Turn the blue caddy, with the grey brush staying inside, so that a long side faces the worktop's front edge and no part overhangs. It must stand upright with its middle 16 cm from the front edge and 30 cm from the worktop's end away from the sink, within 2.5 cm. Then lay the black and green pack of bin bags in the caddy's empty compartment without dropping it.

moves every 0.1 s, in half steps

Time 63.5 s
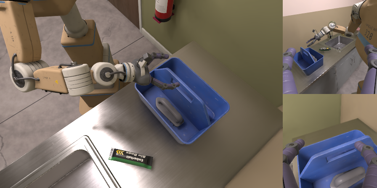C563 R524626334588540524521512403095t500444646i500556647e409613325 L479565473487507401401506513126t500575646i500426647e446591566

R539524508494552520500t500506500i500494499
R531522510494554520500t500507500i500497500
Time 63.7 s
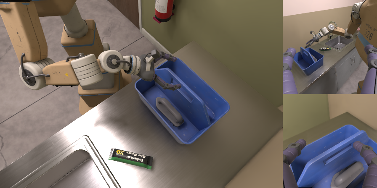C563 R528629334588547507502511401088t500448646i500552647e413616329 L479565473487507401401506513126t500575646i500426647e446591566

R527518510496554520500t500508500i500491500
R521512512497554517500t500507500i500496500e552526551
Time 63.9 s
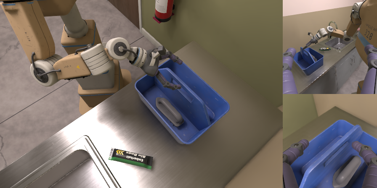C563 R531632335584553489482509402079t500453646i500548647e418620334 L479566473487507401401506513126t500575646i500426647e446591566

R515506517499552516500t500506500i500491500e550506521
R506504522501550515500t500506500i500496500e561470474
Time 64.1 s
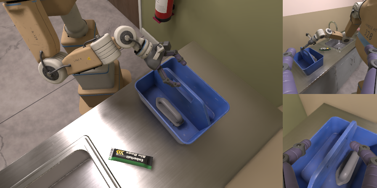C563 R533632337578558474464508407072t500456646i500545647e423621337 L479566473487507401401506513126t500575646i500426647e446591566

R499504522501550515500t500506500i500492500e582434439
R492502515500550513500t500506500i500495500
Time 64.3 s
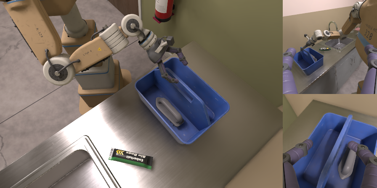C563 R532633339569562461447505415064t500460646i500541647e431615331 L479565473487507401401506513126t500575646i500426647e446591566

R487498510500552513500i500491500
R486496513501544511500t500505500i500495500
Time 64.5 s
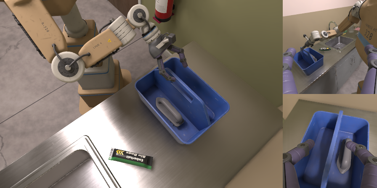C563 R531633339558564449432503426057t500463646i500537647e441607328 L479566473487507401401506513126t500575646i500426647e446591566

R486492518500538509500t500505500i500495500
R487492515501526506500t500505500i500495500
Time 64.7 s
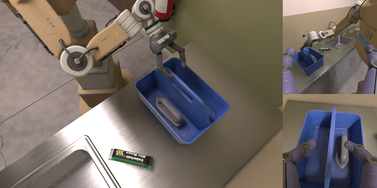C563 R530632340549565443424501435052t500466646i500535647e448604330 L479566473487507401401506513126t500575646i500426647e446591566

R490492511500516504500t500507498i500488497
R494496505501508502500t500501500i500497500
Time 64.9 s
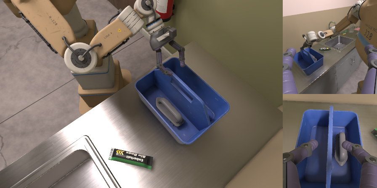C563 R529632341546566440421500439041t500470645i500528646e451604332 L479566473487507401401506513126t500575646i500426647e446591566

hold
R497498499i500503501
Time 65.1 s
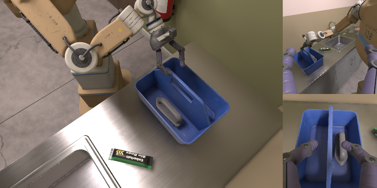C563 R529632341546566440420500439045t500469646i500530647e451604332 L479566473487507401401506513126t500575646i500426647e446591566

hold
hold
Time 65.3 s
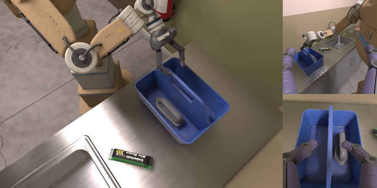C563 R529632341546566440420500439046t500468646i500531647e451604332 L479566473487507401401506513126t500575646i500426647e446591566

hold
hold
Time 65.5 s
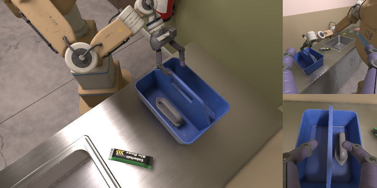C563 R529632341546566440420500439046t500468646i500531647e451604332 L479566473487507401401506513126t500575646i500426647e446591566

R496496500
hold
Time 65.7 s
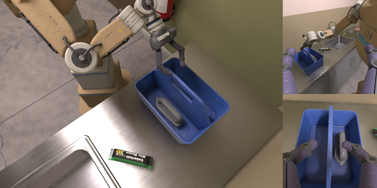C563 R529632341546566440421500439046t500468646i500531647e451604332 L479566473487507401401506513126t500575646i500426647e446591566

hold
hold
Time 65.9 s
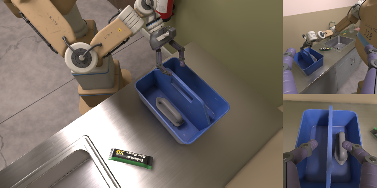C563 R529632341546566440420500439046t500468646i500531647e451604332 L479565473487507401401506513126t500575646i500426647e446591566

R500502496
R504508489t500501500i500499500
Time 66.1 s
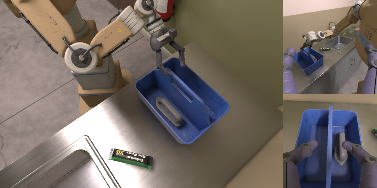C563 R529633341546566440420500439046t500468646i500531647e451604332 L479565473487507401401506513126t500575646i500426647e446591566

R509516482t500506499i500492499e503498501
R514524478t500501500i500499500e503498501
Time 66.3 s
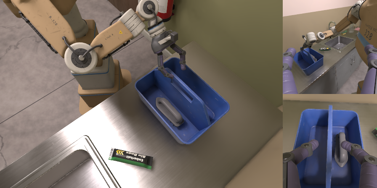C563 R531635339545566440420500439039t500472646i500527646e451604332 L479565473487507401401506513126t500575646i500426647e446591566

R518528472t500507499i500490498e501504506
R518528472t500501500i500500501e501510511
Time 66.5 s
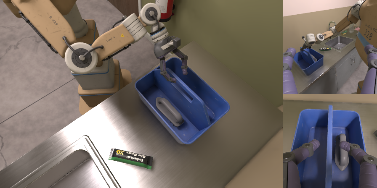C563 R533638336545566440420500440034t500474646i500524646e451604332 L479566473487507401401506513126t500575646i500426647e446591566

R516528473t500506498i500491498e500512513
R515526475t500504501i500497501e501512515
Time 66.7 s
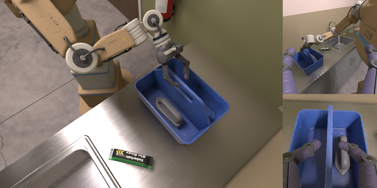C563 R535642333545566440420500440029t500476645i500522646e450605333 L479565473487507401401506513126t500575646i500426647e446591566

R511520481t500503501i500496501
R506512489t500503501i500498501
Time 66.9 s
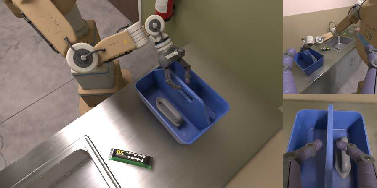C563 R536644331545566440420500440026t500478646i500520647e450606334 L479565473487507401401506513126t500575646i500426647e446591566

R502504495t500505499i500493498
Rt500512496i500482494
